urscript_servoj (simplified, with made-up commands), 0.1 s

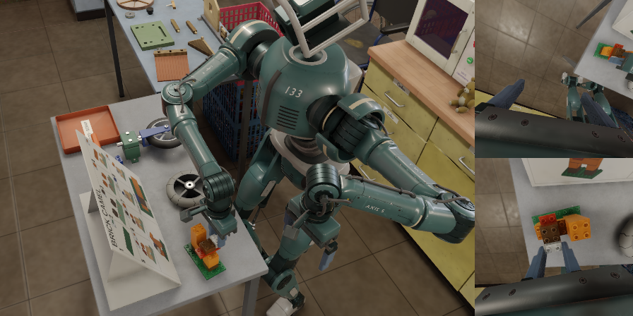R joints 85 -12 -97 70 -93 83 83, 405 147 99, 0 0 -100, -1 -100 0, 30. L joints 122 86 -100 123 104 -107 39, 322 372 278, 0 0 -100, 0 -100 0, 110. Torso joints 419. Base. Camera 811 729 1129, -43 -55 -71, -82 57 5
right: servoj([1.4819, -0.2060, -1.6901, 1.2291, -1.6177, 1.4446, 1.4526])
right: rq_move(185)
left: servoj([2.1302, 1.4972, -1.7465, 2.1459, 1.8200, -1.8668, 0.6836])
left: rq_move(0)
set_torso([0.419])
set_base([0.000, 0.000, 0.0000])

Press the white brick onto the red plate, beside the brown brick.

right: servoj([1.4769, -0.2072, -1.6943, 1.2266, -1.6214, 1.4402, 1.4514])
right: rq_move(209)
